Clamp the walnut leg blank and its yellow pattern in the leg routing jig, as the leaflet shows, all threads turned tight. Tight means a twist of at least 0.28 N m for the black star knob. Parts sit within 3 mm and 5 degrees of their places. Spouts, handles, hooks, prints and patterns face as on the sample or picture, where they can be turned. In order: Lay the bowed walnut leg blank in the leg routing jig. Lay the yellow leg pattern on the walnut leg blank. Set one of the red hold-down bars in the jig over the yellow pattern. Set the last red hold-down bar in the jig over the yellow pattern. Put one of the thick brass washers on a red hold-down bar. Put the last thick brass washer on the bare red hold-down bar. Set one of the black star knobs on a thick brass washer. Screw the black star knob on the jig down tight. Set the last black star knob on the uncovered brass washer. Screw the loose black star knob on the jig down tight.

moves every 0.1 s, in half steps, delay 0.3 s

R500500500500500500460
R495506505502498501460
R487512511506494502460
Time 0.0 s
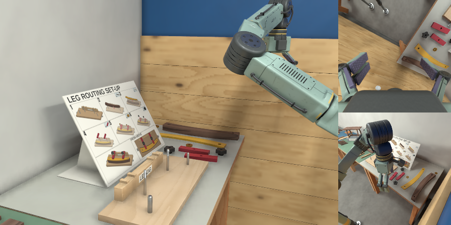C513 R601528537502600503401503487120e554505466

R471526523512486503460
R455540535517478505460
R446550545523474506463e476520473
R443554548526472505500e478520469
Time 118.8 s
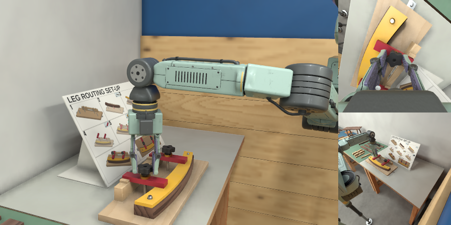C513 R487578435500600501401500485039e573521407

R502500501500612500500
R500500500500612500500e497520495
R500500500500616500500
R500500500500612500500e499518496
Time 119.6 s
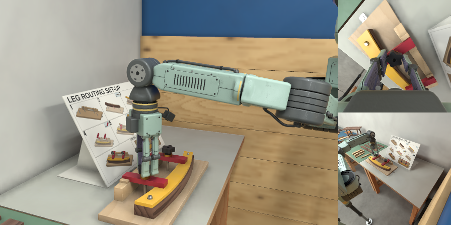C513 R487578436501600500456500590039e572527406

R500500500502616501500
R500500500502612501500e499512498
R500500500502612501500
R500500500502614501500e499514498
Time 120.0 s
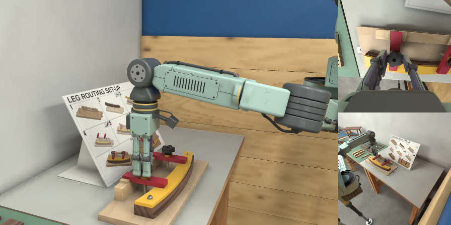C513 R487578435500600500537500593039e571530405

R500500500500612500500
R500500500500614500500e498510499
R500500500501614498500
R500500500501612498500e500508500
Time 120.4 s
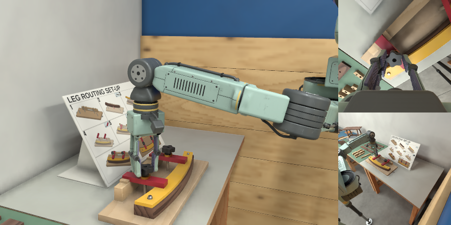C513 R487578435500600500594500535039e571533405

R500500500500614500500
R500500500500614500500e498508499
R500500500501614498500e498500501
R500500500501614498500e506478502
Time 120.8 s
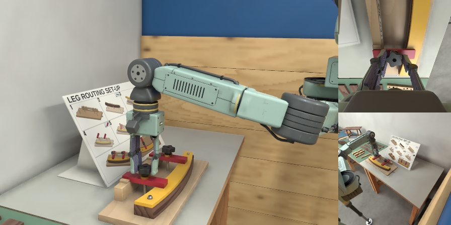C513 R487578435500600500589500455039e570536405

R500500500500614500500
R500500500500608500500e500500500
R502500501500570500500
R502500501500530500510
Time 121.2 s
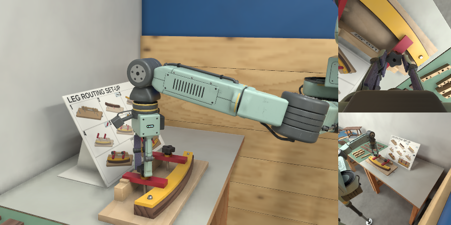C513 R487578435500600500526500404039e570535405

R502500501501510498500
R502500501501506498500
R500500500500504500500
hold
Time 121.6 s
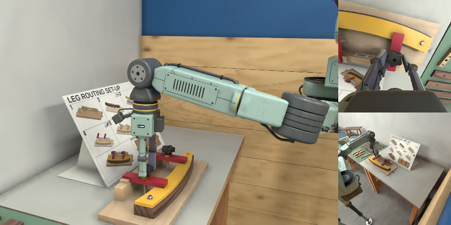C513 R487578435500600500483500401041e570535405

hold
R500500500500452500500e502492501
R500500500500406500500
R501500498500386500500e502488501
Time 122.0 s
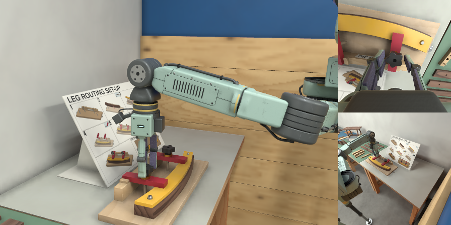C513 R487578435500600500480500402049e570535405

R500500500500386500500
R500498500500386500500e504484501
R500500500500386500500
R502500501500386500500e504484501
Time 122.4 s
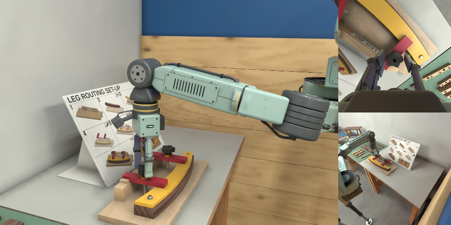C513 R487578435500600500543500410049e571534405

R502500501500386500500
R500498500500386500500e501484502
R500500500500384500500
R500500500500384500500e501482504
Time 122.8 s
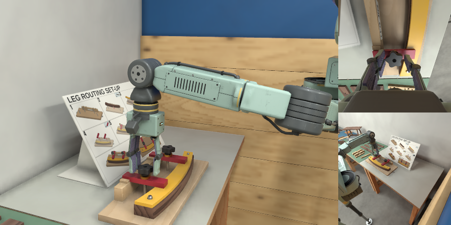C513 R488578435500600500596500471049e572531405

R500500500501386498500
R499500502500386500500e503478505
R499500502500388500500
R500500500500386500500e503478505
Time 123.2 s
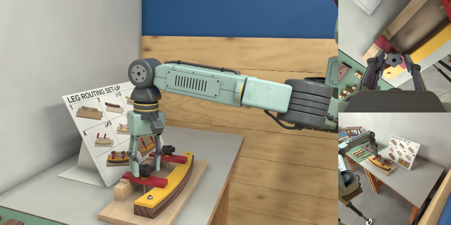C513 R488578435500600500585500553049e572528405

R498500499500384500500
R498500499500386500500e502478507
R500500500500386500500
R500500500500384500500
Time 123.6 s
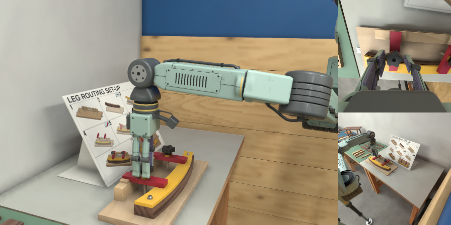C513 R487578436500600500518500598049e573524406

R500500500500384500500e500502500
R498500499500386500500
R500500500500388500500
R500498500500388500500e501502498
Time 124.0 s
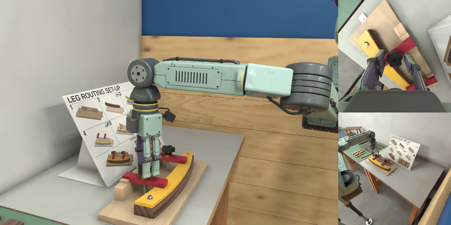C513 R487578436500600500438500579049e573520407

R501500498500392500485
R501502498500426500500
R500500500500464500500
hold
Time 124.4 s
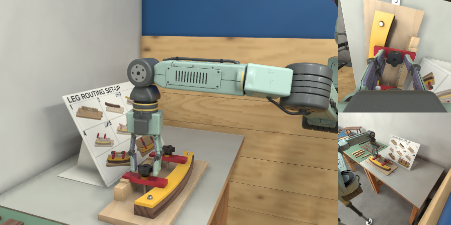C513 R487578436500600500400500508049e573520407

hold
hold
R500498500500546500500e498504499
R500498500500594500500
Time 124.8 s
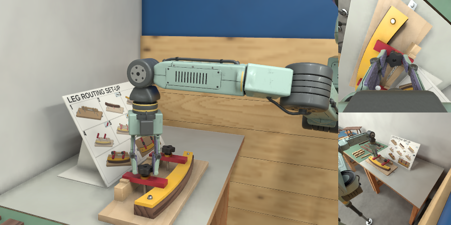C513 R487578435500600500401500483039e573520407

R502498501500612500500e495520495
R502500501500612500500
R502500501500614500500e497518495
R502500501500614500500
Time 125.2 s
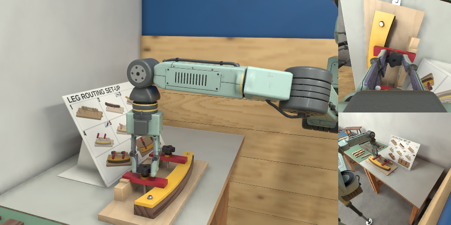C513 R487578435500600500404500526039e573522407

R502498501500614500500e497516497
R502498501500614500500
R502498501500616500500e499512498
R502498501500614500500
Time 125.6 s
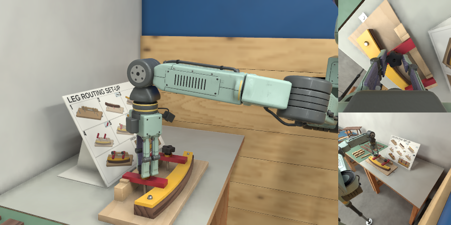C513 R487578435500600500454500589039e572526406

R502498501500614500500e499514498
R502498501500612500500
R502498499500614500500e499512498
R502498499500614500500
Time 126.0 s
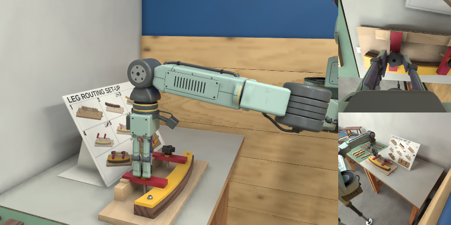C513 R487578436500600500536500593039e572530405

R502498499500614500500e496512499
R502498499500614500500e498506499
R501500498500614500500
R501500498500614500500e498510499
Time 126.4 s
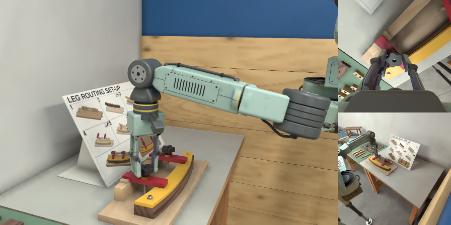C513 R487578435500600500593500536039e571533405

R500498500500614500500
R500498500500614500500e496508501
R500498500500614500500
R500498500500614500500e496508501
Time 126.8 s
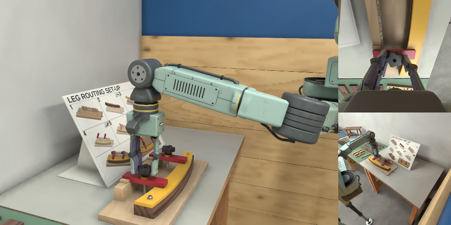C513 R487578435500600500589500455039e571535404

R500498500500612500500e498502501
R500498500500606500500
R500498500500572500500
R500498500500532500510
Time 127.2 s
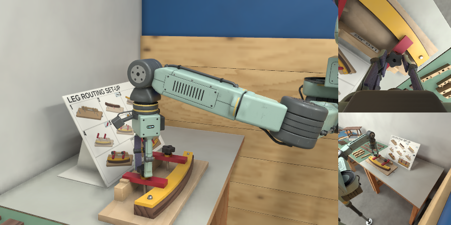C513 R487578435500600500526500404039e570538404

R500498500500510500500
R500498500500506500500
hold
hold
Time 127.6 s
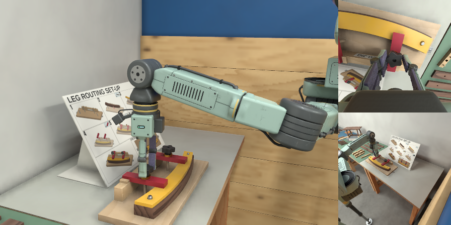C513 R487579435500600500483500401041e570539405

hold
R502500501500454500500e500492500
R502500501500408500500e506470500
R500500500500388500500e510458501
R500500500500388500500
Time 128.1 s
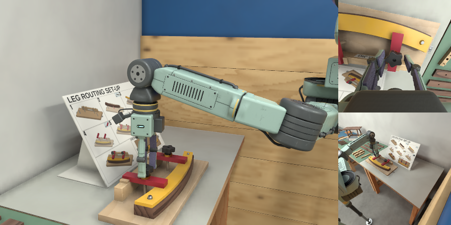C513 R487578435500600500481500402049e570539405

R500500500500386500500e504484501
R500500500500384500500e506480502
R502500501500386500500
R502500501500384500500e504486501
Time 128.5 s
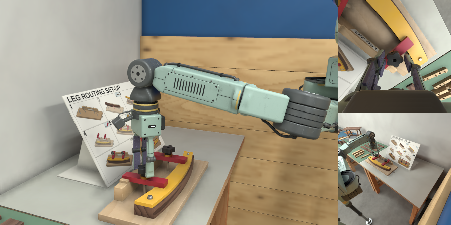C513 R487578435500600500552500415049e571533405

R500500500500388500500
R500500500500386500500e503482503
R500500500500386500500
R500500500500388500500e503482503
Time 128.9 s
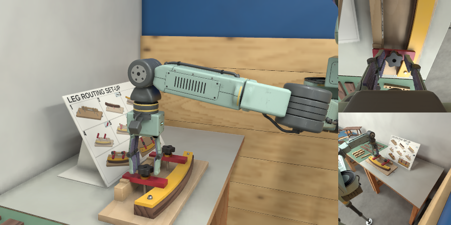C513 R488578435500600500598500482049e572530405

R500500500500386500500
R500500500500386500500
R498500501500386500500
R498500501500384500500e500484506
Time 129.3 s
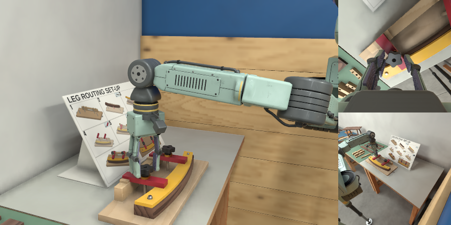C513 R488578436500600500579500561049e572526406

R500500500500388500500
R501498498500388500500e505480505
R500498500500388500500
R500500500500384500500
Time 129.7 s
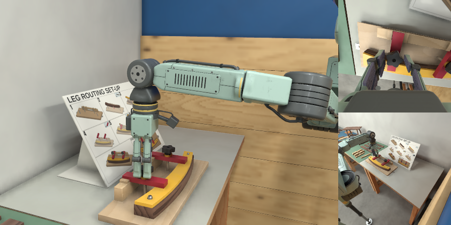C513 R487578436500600500507500600049e572524406

R500500500500384500500
R498500499500386500500e499506498
R498500499500386500500
R500502500500392500486
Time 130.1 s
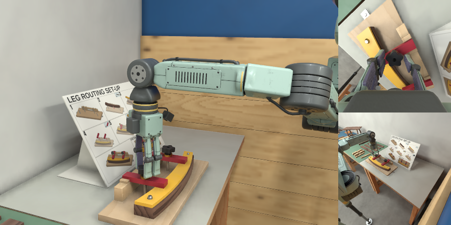C513 R487578436500600500431500573049e573520408

R501500498500426500500
R500500500500466500500
R500500500
hold
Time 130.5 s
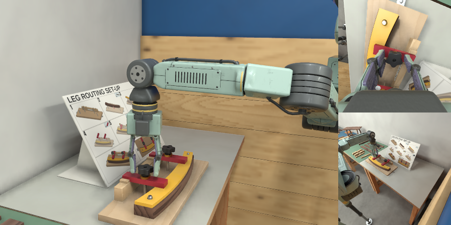C513 R487578435500600500400500498048e573520407

hold
R500500500500546500495e501506498
R502500501500592500500
R502500501500614500500e498522493
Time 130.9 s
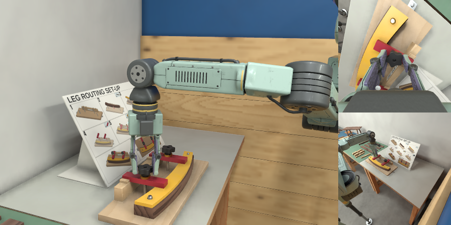C513 R487578435500600500401500483039e573520408

R502500501500614500500
R502500501500614500500e497518495
R502500501500616500500
R502500501500616500500e497518495
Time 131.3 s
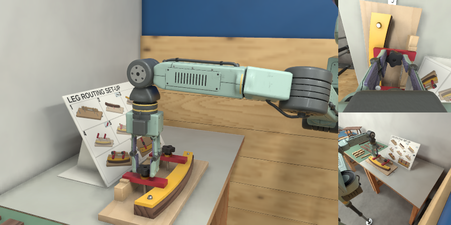C513 R487578435500600500406500535039e573522407

R502500501500614500500
R502500501500612500500e499518496
R502500501500614500500e499514498
R502500501500616500500
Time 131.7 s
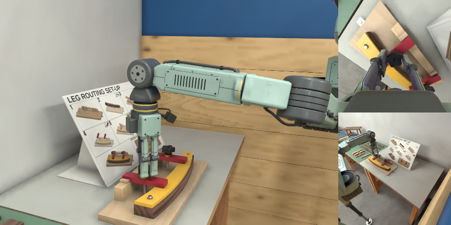C513 R487578436500600500465500593039e572527406

R502500501500614500500e499512498
R500500500500614500500
R500500500500612500500e496512499
R500500500501614498500
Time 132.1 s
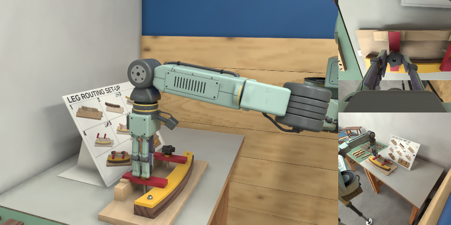C513 R487578436500600500545500589039e571530405

R500500500501616498500e498510499
R500500500500614500500
R500500500501614498500e500508500
R500500500501616498500
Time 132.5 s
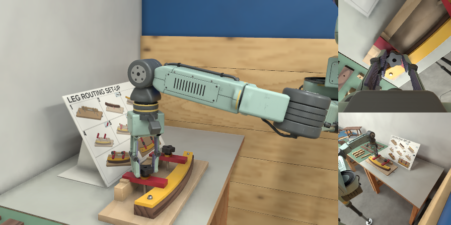C513 R487578435500600500596500526039e571533405

R500500500501616498500e500506500
R500500500501614498500
R500500500500612500500
R500500500500614500500e496508501
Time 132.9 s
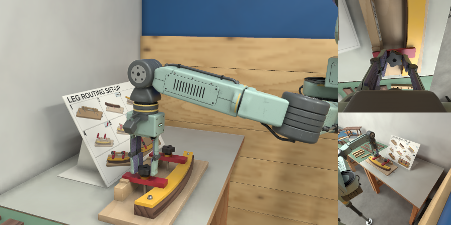C513 R487578435500600500584500445039e571536404

R500500500500608500500
R500500500500572500500
R502500501500530500510
R502500501500510500500
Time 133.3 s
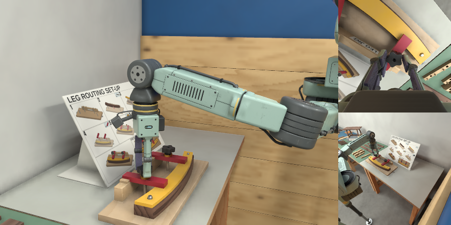C513 R487579435500600500516500401039e570538404

R500500500500506500500
hold
R500500500
hold
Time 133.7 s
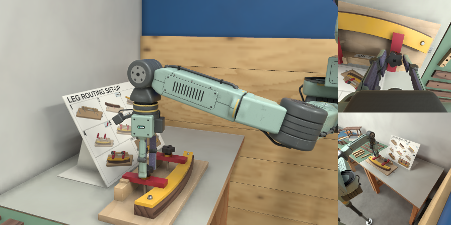C513 R487579435500600500482500402044e570539404

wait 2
R500500500500454500500e502490501
R500500500500408500500
R500500500500386500500e502488501
R500500500500386500500
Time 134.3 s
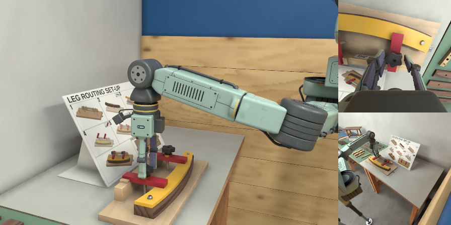C513 R487579435500600500481500402049e570539404

R502500501500384500500e502486501
R502500501500386500500
R500500500500388500500e502490501
R500500500500386500500
